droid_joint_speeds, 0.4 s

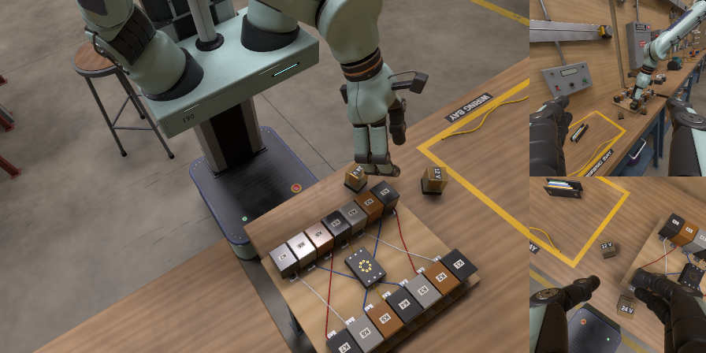R joints -20 42 17 97 142 -44 -42, 631 90 1010, 35 19 -92, 50 -87 1, 58, tips 0 -41 177, 15 39 178, -15 40 178. L joints 53 -3 -5 129 38 99 -87, 436 377 1204, 72 -67 -15, -69 -72 -9, 152, tips 0 92 177, 15 -91 178, -15 -91 178. Torso joints 522. Camera 881 -257 1513, -55 20 -81, 51 85 -13

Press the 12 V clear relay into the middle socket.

[0.20, 0.42, 0.35, -0.60, 0.19, -0.26, -0.85, 0.62, 0.000, 0.000, 0.000, 0.000, 0.000, 0.000, 0.000, 0.000, 0.000, 0.00, -0.01, 0.00, 0.00, 0.00, 0.00, 0.01, 0.00, 0.000, 0.000, 0.000, 0.000, 0.000, 0.000, 0.000, 0.000, 0.000, -0.004]
